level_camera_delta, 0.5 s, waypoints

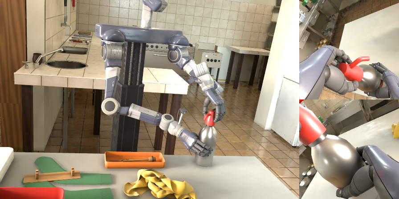R 352 607 1303, 92 38 7, 8 0 -100, 82, tips 15 -2 124, 21 94 125, 4 96 125, -13 96 122, -27 92 108. L 347 458 1305, 0 100 0, -67 0 74, 43, tips 15 -18 125, 21 -77 126, 4 -74 126, -13 -73 122, -27 -76 109. Base. Camera 703, 3 29 96, 99 -11 0

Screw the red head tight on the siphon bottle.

R500500500500500500485t501530500i500481500m500492500r500495501l500500500 L500511500500500500479t502469491i499519496m501511497r500506500l500506500 B500500500
